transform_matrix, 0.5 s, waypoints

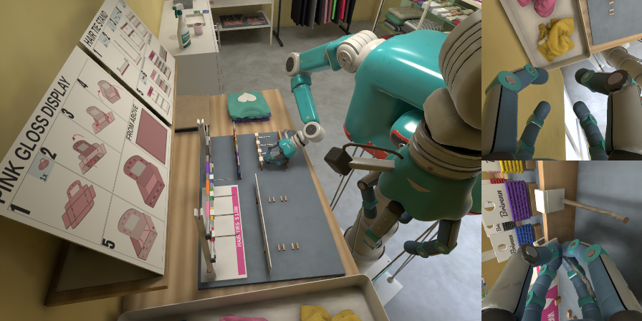R 238 -405 53, 70 -39 -60, -2 82 -57, 1, tips 0 -7 123, 7 0 123, 0 8 123, -7 0 123. L 502 141 552, 0 0 -100, 0 -100 0, 42, tips 0 28 123, 28 0 123, 0 -28 123, -28 0 123. Base. Camera 750 185 861, -37 -58 -72, -82 57 -3
right matrix: -0.718 -0.019 0.696 0.238 -0.405 0.825 -0.395 -0.405 -0.566 -0.565 -0.600 0.053; gripper: 0.001; thumb: 0.000 -0.007 0.123; index: 0.007 0.000 0.123; middle: 0.000 0.008 0.123; ring: -0.007 0.000 0.123
left matrix: 1.000 0.000 -0.002 0.502 0.000 -1.000 0.000 0.141 -0.002 0.000 -1.000 0.552; gripper: 0.042; thumb: 0.000 0.028 0.123; index: 0.028 0.000 0.123; middle: 0.000 -0.028 0.123; ring: -0.028 0.000 0.123
base: 0.000 0.000 0.000

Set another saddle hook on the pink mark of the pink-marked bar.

right matrix: -0.630 0.067 0.774 0.237 -0.455 0.775 -0.438 -0.404 -0.629 -0.628 -0.458 0.077; gripper: 0.000; thumb: 0.000 -0.003 0.121; index: 0.001 0.000 0.119; middle: 0.000 -0.002 0.118; ring: 0.001 0.000 0.119
left matrix: 1.000 -0.001 -0.001 0.503 -0.001 -1.000 0.000 0.141 -0.001 0.000 -1.000 0.552; thumb: 0.000 0.028 0.124; index: 0.028 0.000 0.124; middle: 0.000 -0.028 0.124; ring: -0.028 0.000 0.124
base: -0.001 0.000 0.000
